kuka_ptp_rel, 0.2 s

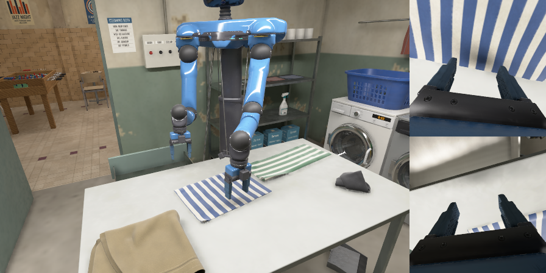R joints -17 13 104 -1 -109 -22, 511 -86 922, 13 3 -99, -63 77 -6, 76. L joints 4 42 53 2 -92 50, 676 246 895, 4 -2 -100, -80 60 -4, 77. Torso joints 712. Base. Camera 1454 434 1476, -85 -35 -39, -37 93 -3

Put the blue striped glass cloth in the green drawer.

R: PTP_REL {A1 -4.03, A2 4.53, A3 -7.32, A4 -0.66, A5 0.82, A6 0.69}
L: PTP_REL {A1 -0.08, A2 1.32, A3 -3.10, A4 -0.25, A5 1.36, A6 0.02}
L: GRIP(77.5)
